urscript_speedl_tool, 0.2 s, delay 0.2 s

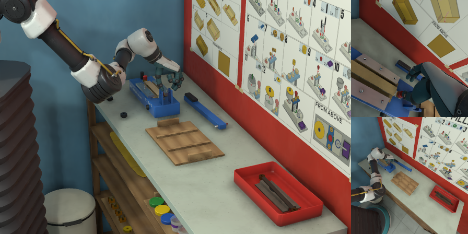R -27 765 1920, 0 100 1, 92 0 38, 33, tips 15 23 124, 23 71 125, 7 71 125, -10 40 66, -21 39 59. Base. Camera 859, 0 42 91, 100 0 0

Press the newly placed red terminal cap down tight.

speedl(in_tool([-0.012, -0.001, 0.035, 0.00, 0.00, 0.00]), a=5)
rq_move(169)
set_thumb([0.000, 0.000, 0.000])
set_index([0.000, 0.000, 0.000])
set_middle([0.000, 0.000, 0.000])
set_ring([0.000, 0.000, 0.000])
set_little([0.000, 0.000, 0.000])
set_base([0.000, 0.000, 0.00])
